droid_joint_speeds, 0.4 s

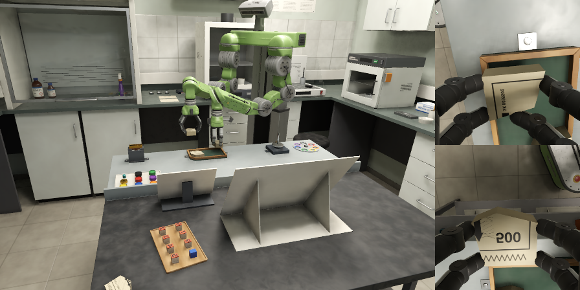R joints -20 -2 79 33 125 141 -8, 520 -42 99, 0 0 -100, -89 46 0, 55, tips 18 -37 146, 18 34 146, -18 34 147, -18 -31 146. L joints -12 -22 75 61 118 149 7, 464 116 62, 1 1 -100, 55 83 1, 48, tips 19 36 146, 18 -28 146, -18 -25 145, -18 10 144. Torso joints 718. Base. Camera 1467 1231 637, -63 -69 -37, -75 67 2

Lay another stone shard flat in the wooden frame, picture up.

[0.00, 0.00, 0.00, 0.00, 0.00, 0.00, 0.00, 0.68, 0.000, 0.000, 0.000, 0.000, 0.000, 0.000, 0.000, 0.000, 0.000, 0.000, 0.000, 0.000, 0.00, 0.05, -0.21, 0.09, 0.12, -0.14, 0.11, 0.74, 0.000, 0.000, 0.000, 0.000, 0.000, 0.000, 0.000, 0.000, 0.000, 0.000, 0.000, 0.000, 0.000, 0.000, 0.000, 0.000]
